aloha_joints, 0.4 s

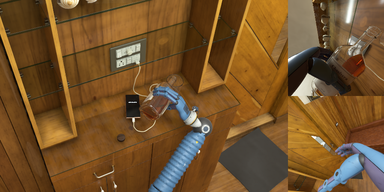R joints 113 43 -56 122 -110 90 -29, 573 -54 555, 51 80 -30, 76 -59 -27, 116, tips 15 -27 139, 23 111 142, 6 111 142, -11 111 137. L joints 15 36 -2 117 -82 -87 50, 571 656 130, 0 100 -10, -5 -10 -99, 86, tips 15 12 140, 23 -88 142, 6 -90 142, -11 -90 137. Torso joints 347. Camera -402 411 1331, 62 19 -76, 34 -94 3
[0.259, 0.630, -0.028, 2.045, -1.434, -1.518, 0.878, 0.74, 0.015, 0.012, 0.140, 0.023, -0.088, 0.142, 0.006, -0.090, 0.142, -0.011, -0.090, 0.137, 1.970, 0.753, -0.977, 2.134, -1.929, 1.574, -0.505, 1.00, 0.015, -0.027, 0.139, 0.023, 0.111, 0.142, 0.006, 0.111, 0.142, -0.011, 0.111, 0.137, 0.347]

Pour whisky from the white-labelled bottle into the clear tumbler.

[0.268, 0.673, -0.035, 2.075, -1.360, -1.475, 0.718, 0.62, 0.016, -0.029, 0.142, 0.022, -0.064, 0.138, 0.006, -0.075, 0.140, -0.011, -0.083, 0.137, 1.969, 0.753, -0.977, 2.134, -1.929, 1.573, -0.505, 1.00, 0.015, -0.027, 0.139, 0.023, 0.111, 0.142, 0.006, 0.111, 0.142, -0.011, 0.111, 0.137, 0.348]
